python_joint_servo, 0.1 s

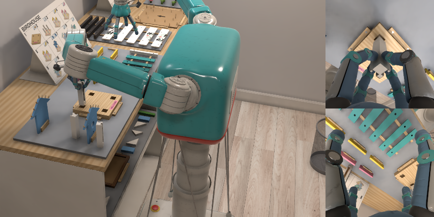R joints 95 79 -72 108 109 -95 -39, 428 -310 245, 0 1 -100, 0 100 1, 126, tips 0 -73 123, 72 0 123, 0 72 123, -72 0 123. L joints 105 27 -91 78 -73 78 68, 489 24 136, 1 0 -100, 100 0 1, 11, tips 0 13 122, 12 0 122, 0 -12 122, -12 0 122. Torso joints 391. Base. Camera -193 1414 1083, 19 -80 -57, -97 -26 4
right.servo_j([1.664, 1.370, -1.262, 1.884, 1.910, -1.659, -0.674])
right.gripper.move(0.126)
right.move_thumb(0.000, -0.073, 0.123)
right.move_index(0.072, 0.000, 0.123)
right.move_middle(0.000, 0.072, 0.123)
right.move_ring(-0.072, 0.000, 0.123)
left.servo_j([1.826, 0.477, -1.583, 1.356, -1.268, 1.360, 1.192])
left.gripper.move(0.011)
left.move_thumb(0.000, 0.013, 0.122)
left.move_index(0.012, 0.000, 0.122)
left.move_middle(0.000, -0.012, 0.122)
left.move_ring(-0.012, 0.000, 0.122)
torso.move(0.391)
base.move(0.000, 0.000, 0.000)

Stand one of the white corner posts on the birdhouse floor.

left.servo_j([1.821, 0.481, -1.588, 1.368, -1.280, 1.344, 1.209])
left.gripper.move(0.000)
left.move_thumb(0.000, -0.002, 0.112)
left.move_index(-0.011, 0.001, 0.107)
left.move_middle(0.000, 0.009, 0.107)
left.move_ring(0.009, 0.001, 0.107)
base.move(0.000, 0.000, -0.001)
